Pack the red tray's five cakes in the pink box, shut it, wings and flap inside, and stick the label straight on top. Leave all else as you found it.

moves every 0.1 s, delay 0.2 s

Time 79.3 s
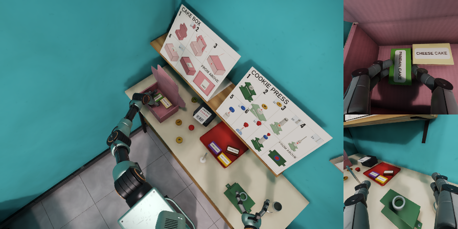C565 R610801273529535589595500470126t500425646i512574647m488574647e552802156 L483847440537581546561516422044t500532646i512474646m488467647e441780339

hold
L499492499m500500499
L499481499
L498467498
L496455495
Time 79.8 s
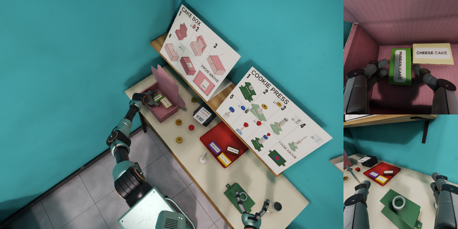C565 R610801273529534589595500470126t500425646i512574647m488574647e552802156 L482847440537581546561516423056t500537646i512465647m488464647e440779339

L501452486500502500500t500504500i500495500m500496500
L512461474500506499500
L524475465499509499500
L532489460499510499500i500499500
L536497459499511498500
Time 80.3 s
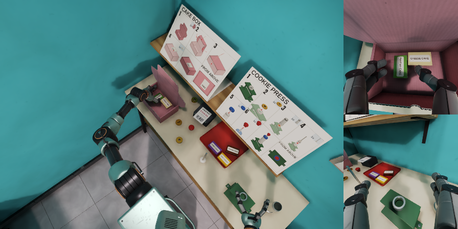C565 R610801273529534589595500470126t500425646i512574647m488574647e552802156 L484826435538580545558517421061t500540646i512461647m488461646e425767338

L537500459499511498500
L537500460498511499500
L538500460498511499500
L540499462499511498500
L541500463499512498500
